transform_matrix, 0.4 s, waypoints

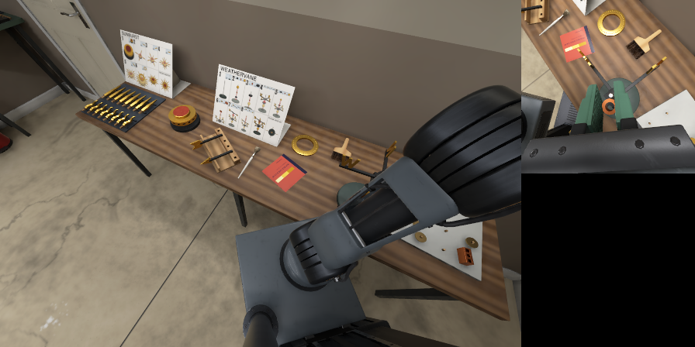R 240 -353 391, 66 25 -71, 36 -93 0, 18. Base. Camera 8 151 786, 52 -12 -84, -22 -98 0
matrix: 0.660 0.357 0.661 0.240 0.254 -0.934 0.251 -0.353 0.707 0.002 -0.707 0.391; gripper: 0.018
base: 0.000 0.000 0.000

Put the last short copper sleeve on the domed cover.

matrix: 0.659 0.356 0.662 0.253 0.253 -0.935 0.250 -0.348 0.708 0.003 -0.706 0.374; gripper: 0.000
